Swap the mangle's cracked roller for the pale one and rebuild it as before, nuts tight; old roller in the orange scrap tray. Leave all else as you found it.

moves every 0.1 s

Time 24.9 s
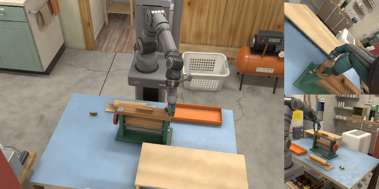C543 R530736480500600500481500402034t512519604i521566606m506566605e514672580

R473500516t503495500
R468500502t501494500
R472500486t498494500
R481500474t495495500
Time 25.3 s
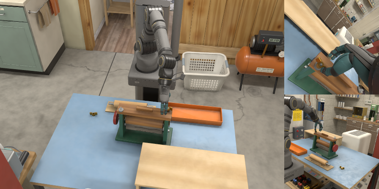C543 R523736482500600500480500402041t518512604i521566606m506566605e511670583

R497500469t494499500
R512499471t495502500
R523499484t497505500
R529499498t500506500
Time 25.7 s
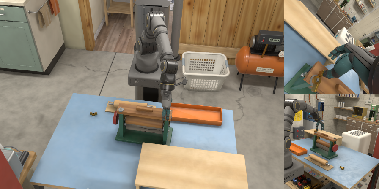C543 R526736473500600500480500402044t508509604i521566606m506566605e513674575

R526499514t502506501
R517500525t504505501
R502500530t505502501
R487500528t505499500
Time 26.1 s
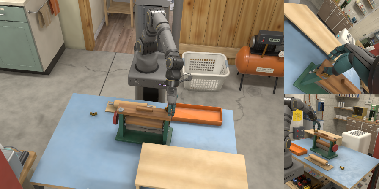C543 R530736480500600500481500402034t512519604i521566606m506566605e514672580

R474500517t503496500
R468500503t501494500
R472499486t498493500
R480499475t495494500
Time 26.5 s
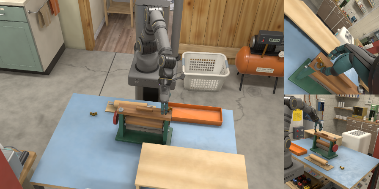C543 R522736481500600500480500402043t518510605i521566606m506566605e511670583

R496500469t494498500
R510500471t494503500
R524500483t496505500
R530499497t499507500
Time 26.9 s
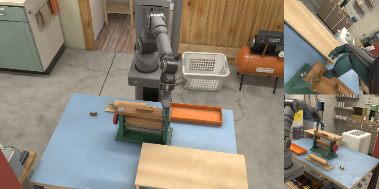C543 R524736473500600500480500402045t509508604i521566606m506566605e513674575

R526499513t502507500
R517499524t505505500
R502500530t506502500
R488500529t506498501
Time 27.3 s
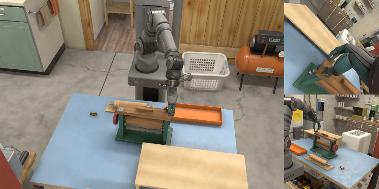C543 R530736480500600500481500402034t512519604i521566606m506566605e514672580

R475500518t504496501
R468500503t501494501
R473500487t498494500
R482500479500498500500t495495500
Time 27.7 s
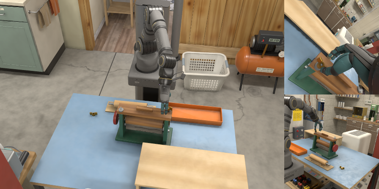C543 R522736481500600500480500402043t518510605i521566606m506566605e511670583

R496501487500488500500t494499500
R507503503500476500500t494503500
R515504517500468500500t498502500
R517504522499466500500t500502500
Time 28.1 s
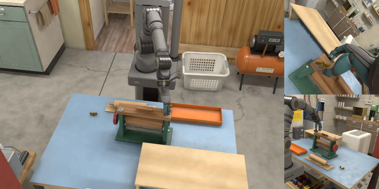C543 R524737481500600500502500400042t512512605i521566606m506566605e508670582

R512502516499475500500
hold
R502500503
hold
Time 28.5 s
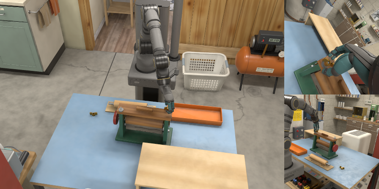C543 R527738485500600499523499403041t513513605i521566606m506566605e506669584

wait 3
Rt500503500i499496500m500497500
Rt500505500i499494500m500495500
Rt500505500i500494500
Rt500505500i500493500m500495500
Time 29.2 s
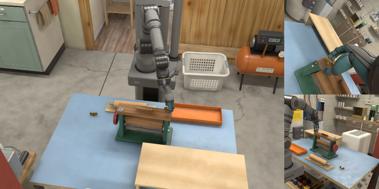C543 R527738485500600500523500403032t513516605i520561606m506562605e506669584

Rt500505500i500493500m500495500
Rt500505500i500493500m500495500
Rt500505499i500493499m500495500
Rt500505499i500493499m500495500
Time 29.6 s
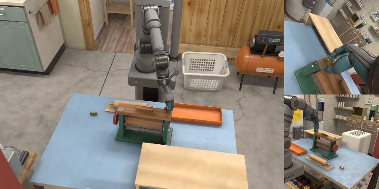C543 R527738485500600500523500403022t513521605i520553606m506556605e506669584

Rt500505500i500494500m500495500
Ri499500500m500495500
Rt500501500i500501500m500495500
Ri500499499m500499500
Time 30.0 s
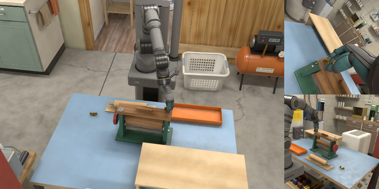C543 R527738485500600500523500403013t513525605i520550606m506551606e506669584

Rt500505499i500494499m499498499
Rt500509498i499492498m499497498
Ri499494498
Ri499494498m500496498
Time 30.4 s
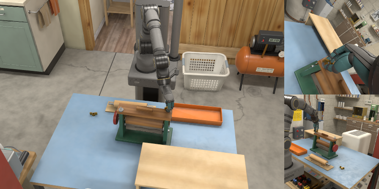C543 R527738485500600500523500403011t512526604i521548606m505550605e506669584

Rt501508498
hold
hold
R499490500
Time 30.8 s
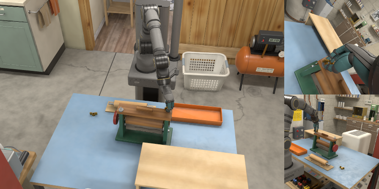C543 R527738485500600500523500403010t512526604i521548605m505550605e506669584

R502483500t502508498
R510481501
R521488502
R536506504500499500500
